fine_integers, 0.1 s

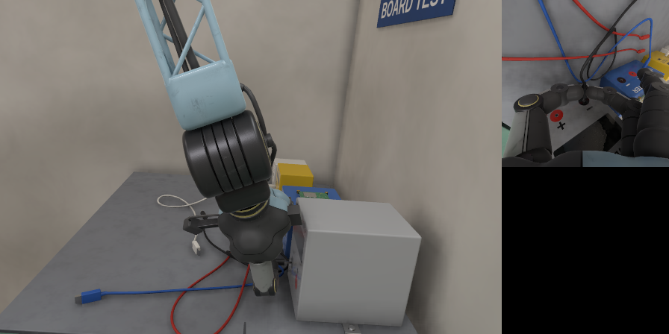R 774 -305 48, 53 31 -79, 45 68 57, 3, tips 0 -15 159, 30 95 176, 0 11 160, -30 96 176. Camera 413 -744 378, 55 79 -29, 83 -55 7
77407,-30496,4754,8711,24774,6855,302,0,-1524,15852,3034,9517,17593,0,1108,15979,-3034,9578,17587

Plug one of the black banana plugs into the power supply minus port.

77558,-30593,4799,8705,24777,6855,0,0,-240,15036,3034,9563,17598,0,-753,14798,-3034,9620,17585
